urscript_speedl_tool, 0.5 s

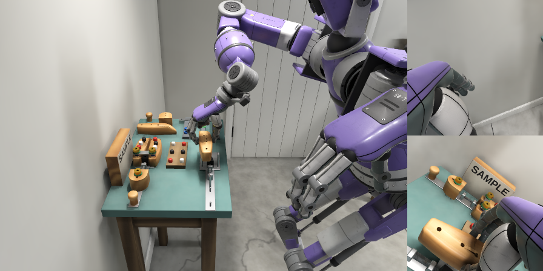R 7 467 741, 0 100 -1, -100 0 -3, 36, tips 15 21 124, 24 72 125, 6 72 125, -10 42 56. L 172 241 266, 0 100 0, 99 0 17, 96, tips 15 12 123, 21 -106 124, 4 -106 125, -13 -107 122. Base. Camera 573, 0 52 85, 100 0 0

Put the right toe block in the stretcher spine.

speedl(in_tool([-0.092, -0.071, 0.011, 0.00, 0.01, 0.04]), a=5) # right
rq_move(198) # right
set_thumb([0.000, 0.000, 0.000]) # right
set_index([0.000, 0.000, 0.000]) # right
set_middle([0.000, 0.000, 0.000]) # right
set_ring([0.000, 0.000, 0.000]) # right
speedl(in_tool([0.000, 0.000, 0.000, 0.00, 0.00, 0.00]), a=5) # left
rq_move(0) # left
set_thumb([0.000, 0.000, 0.000]) # left
set_index([0.000, 0.000, 0.000]) # left
set_middle([0.000, 0.000, 0.000]) # left
set_ring([0.000, 0.000, 0.000]) # left
set_base([0.000, 0.000, 0.000])
